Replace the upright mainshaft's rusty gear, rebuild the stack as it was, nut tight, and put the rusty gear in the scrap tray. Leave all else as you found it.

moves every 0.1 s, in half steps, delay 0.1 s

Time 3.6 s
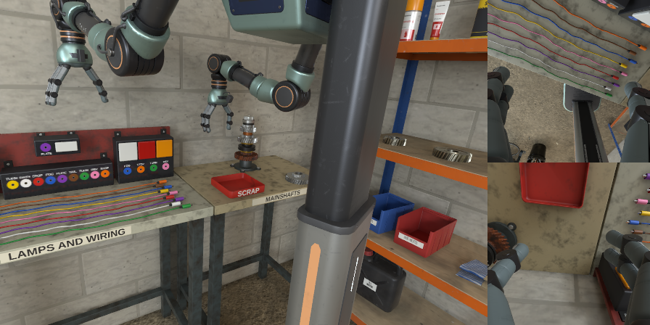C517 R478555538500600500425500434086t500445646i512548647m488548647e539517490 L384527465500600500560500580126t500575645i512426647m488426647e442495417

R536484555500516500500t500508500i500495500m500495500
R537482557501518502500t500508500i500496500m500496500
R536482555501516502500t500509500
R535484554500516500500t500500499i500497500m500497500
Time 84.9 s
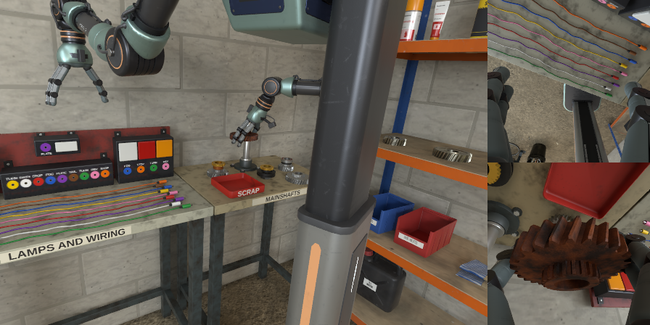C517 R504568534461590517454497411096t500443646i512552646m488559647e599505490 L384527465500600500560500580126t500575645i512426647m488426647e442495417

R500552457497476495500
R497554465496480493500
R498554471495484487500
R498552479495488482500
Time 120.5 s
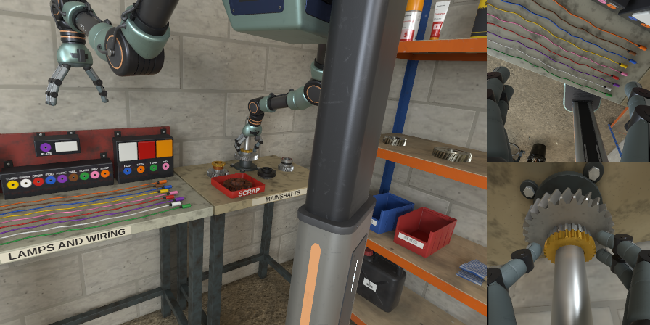C517 R508589587485592536407500463064t500459645i512540646m488540646e567510508 L384527465500600500560500580126t500575645i512426647m488426647e442495417

Ri500501500
Ri500499500
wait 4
R502496499
hold
hold
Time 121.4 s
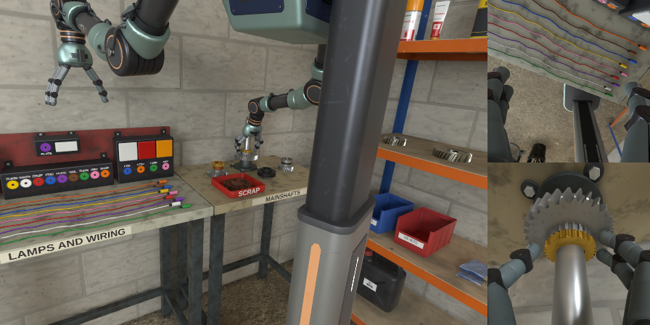C517 R508589587485592537407500463065t500459645i512541646m488540646e567510508 L384527465500600500560500580126t500575645i512426647m488426647e442495417

hold
R508488480t500492500i500508500m500508500
R517478459500502500500t500486500i500514500m500514500
R532478433502508499500
R543482416502514499500t500492500i500508500
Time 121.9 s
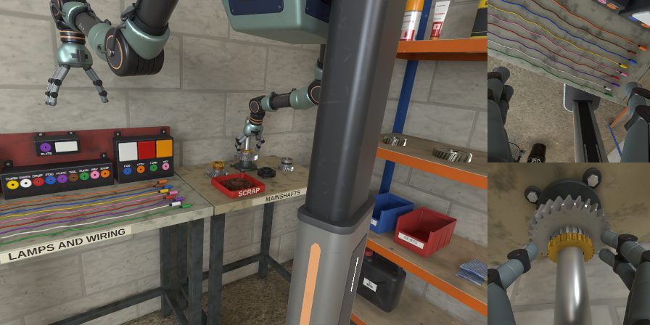C517 R510587583485592537407500463077t500452645i512547646m488546647e571510506 L384528465500600500560500580126t500575645i512426647m488426647e442495417

R551498409502522499500
R557516408502528499500
R556532413502532499500
R551536425501532497500
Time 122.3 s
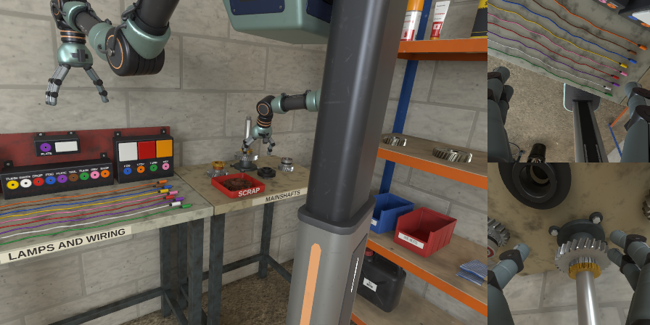C517 R521587565492591540402501478092t500445645i512554647m488554646e586510495 L384527465500600500560500580126t500575645i512426647m488426647e442495417

R540528443499526498500
R528520460500518500500
R516510480
hold
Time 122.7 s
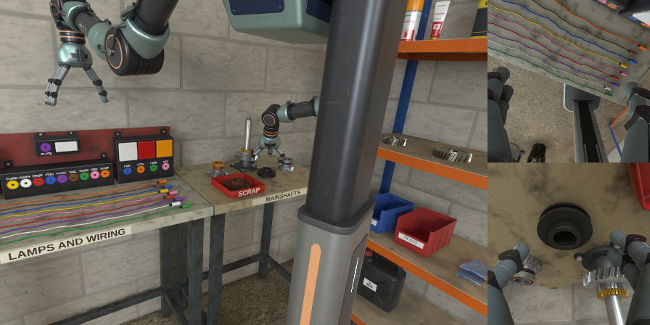C517 R530594552501591541400502497092t500445645i512554647m488554646e589512484 L384527465500600500560500580126t500575645i512426647m488426647e442495417

R501498497
hold
hold
hold
R501514506
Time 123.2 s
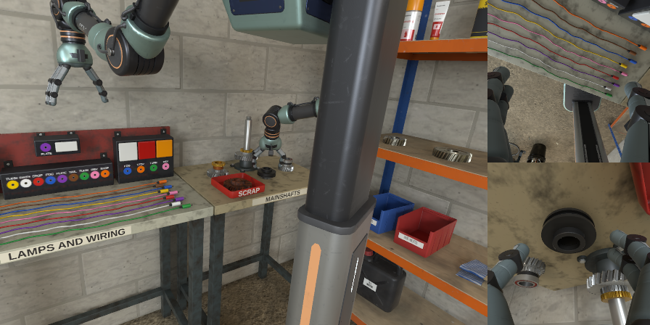C517 R531594552501591541400502498092t500445645i512554647m488554646e590512483 L384527465500600500560500580126t500575645i512426647m488426647e442495417

R502530512
R501538515
R500540518500502500500t500507500i500496500m500495500
R501534515t500514500i500488500m500488500
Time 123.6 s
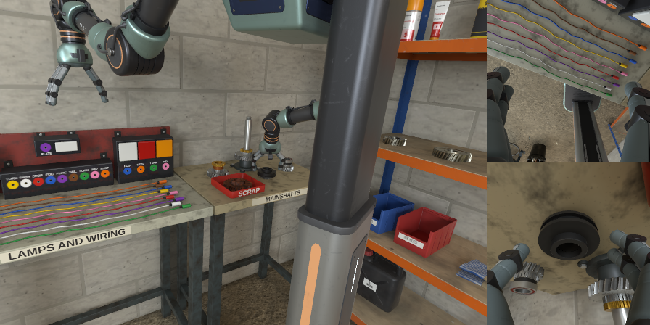C517 R531599554501591541400502498092t500445645i512554647m488554646e586513484 L384527465500600500560500580126t500575645i512426647m488426647e442495417

R502522508i500488500m500488500
R501510502t500508500i500489500m500495500
Rt500495500i500499500m500499500
R502496499t500505500i500493500m500492500
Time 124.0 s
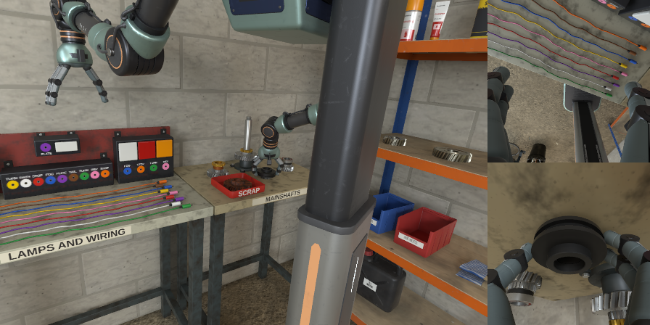C517 R531605557501591541400502499076t500453645i512546646m488547646e582514486 L384527465500600500560500580126t500575645i512426647m488426647e442495417

R502492499t500517499i500485499m500484499
R502488499t500527497i500480498m500479498
R502486499
R499486498t500529495i500478497m500477497
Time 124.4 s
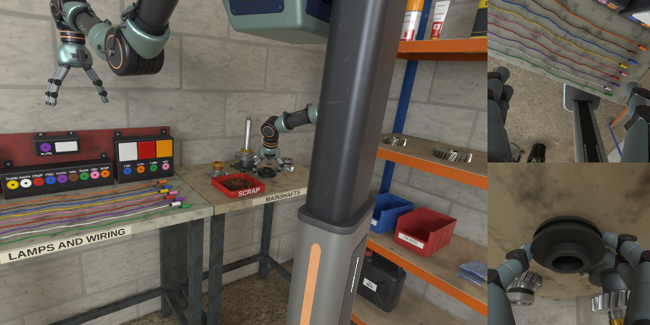C517 R531605557502592540400502499074t500453646i512543647m488544647e583514486 L384528465500600500560500580126t500575645i512426647m488426647e442495417

Rm500476497
hold
hold
R501482497
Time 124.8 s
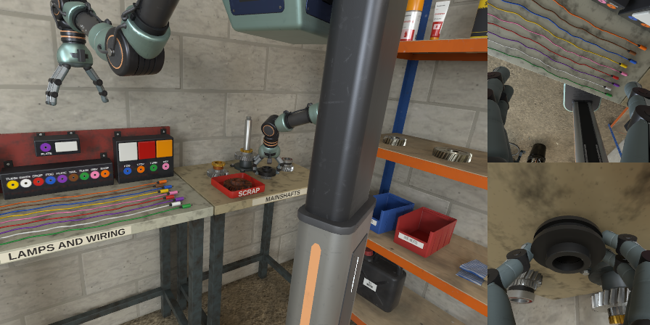C517 R531604557501591540400502499073t500453646i512543647m488544647e583514486 L384527465500600500560500580126t500575645i512426647m488426647e442495417

R501466497
R499442498502498499500
R496426502502496499500
R492414506500494500500
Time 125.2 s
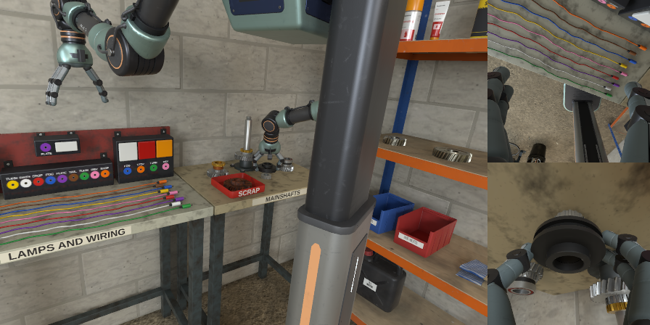C517 R531598557501591541400502498073t500453646i512543647m488544647e587512487 L384527465500600500560500580126t500575645i512426647m488426647e442495417

R489404513500492500500
R486402516500490500500
R484398520500488500500
R484400520500486500500
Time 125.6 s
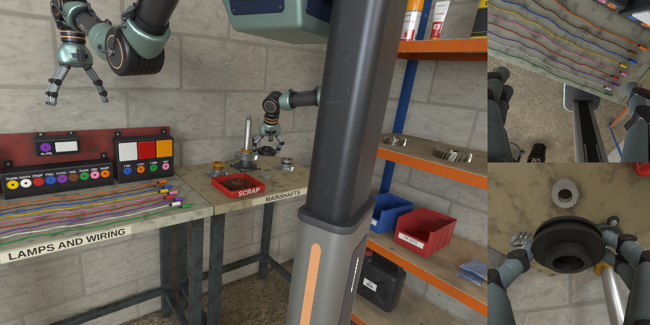C517 R528579560499591541400502492073t500454646i512544647m488544647e595506495 L384527465500600500560500580126t500575645i512426647m488426647e442495417

R484402520502486499500
R482402521502486499500
R479400525501486502500
R476400531501486502500
